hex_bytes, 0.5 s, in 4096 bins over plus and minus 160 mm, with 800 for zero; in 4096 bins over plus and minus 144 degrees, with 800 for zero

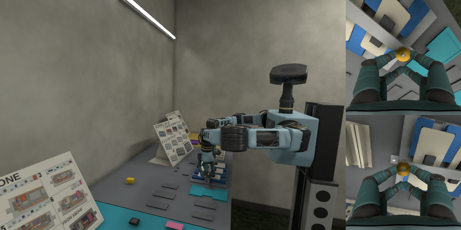R 274 460 1240, 0 100 0, -13 0 -99, 21, tips 18 -18 130, 19 19 131, -19 5 126, -19 -5 126. L 185 462 952, 0 100 0, 37 0 -93, 20, tips 19 18 130, 19 -19 131, -19 -5 127, -19 5 127. Base. Camera 521, 0 15 99, 100 -2 0

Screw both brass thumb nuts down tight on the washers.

81F7838017FD7FF9ADF2A80080080080080080080080080080080080082377E7F58007FF9C0F2E800800800800800800800800800800800800800800800
